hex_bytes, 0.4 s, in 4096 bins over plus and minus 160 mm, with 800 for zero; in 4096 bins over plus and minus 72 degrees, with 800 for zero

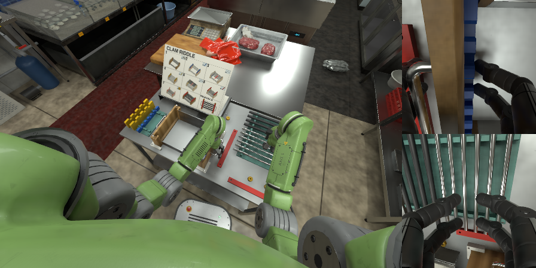R 334 639 322, 12 96 25, -42 28 -86, 18, tips 18 -17 146, 18 17 146, -18 17 146, -18 -17 146. L 52 765 343, -2 100 1, -89 -2 46, 63, tips 18 12 146, 18 -66 147, -18 -66 147, -18 13 147. Base. Head 13 60. Camera 786, 0 87 50, 100 0 0

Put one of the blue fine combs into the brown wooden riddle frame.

800800800800800800DCB8008008008008008008008008008008008007FB85A6308008008006758008008008007437B48007457B4800800800800800800800800
